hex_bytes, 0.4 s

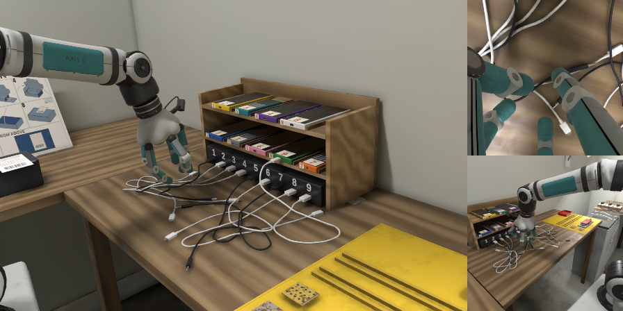R -160 384 983, 26 96 12, 8 10 -99, 47, tips 0 -30 133, 24 -8 156, 18 24 132, -20 28 147, -40 -13 150. Base. Camera 459, -2 34 94, 100 7 0

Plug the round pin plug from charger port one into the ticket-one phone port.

8D28FB93783793B996B408008008007478367AD80080080080080080082A80E7E3800800800
